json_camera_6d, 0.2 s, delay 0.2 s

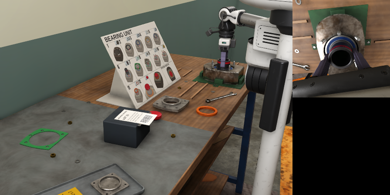R 366 -165 1531, 1 92 38, 35 -36 86, 58. Base. Camera 1360, 0 -93 -38
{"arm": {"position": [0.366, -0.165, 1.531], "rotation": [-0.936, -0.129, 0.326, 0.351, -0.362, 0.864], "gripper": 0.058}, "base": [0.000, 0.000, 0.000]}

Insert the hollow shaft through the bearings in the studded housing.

{"arm": {"position": [0.366, -0.165, 1.531], "rotation": [-0.937, -0.125, 0.327, 0.350, -0.355, 0.867], "gripper": 0.069}, "base": [0.000, 0.000, 0.000]}
